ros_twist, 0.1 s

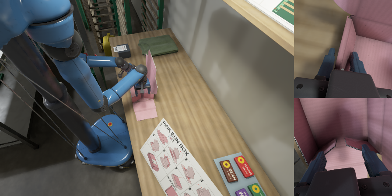R 394 -73 83, 1 2 -100, 98 -19 1, 79. L 444 142 44, 59 -2 -81, -13 -99 -7, 35. Base. Camera 148 -726 970, 23 54 -81, 91 -41 -1

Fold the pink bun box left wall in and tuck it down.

right_twist: {linear: {x: -0.001, y: 0.006, z: -0.027}, angular: {x: 0.00, y: 0.00, z: 0.00}}
right_gripper: {position: 0.076}
left_twist: {linear: {x: -0.003, y: -0.004, z: 0.000}, angular: {x: 0.00, y: 0.00, z: 0.00}}
left_gripper: {position: 0.034}
cmd_vel: {linear: {x: 0.000, y: 0.000}, angular: {z: 0.00}}
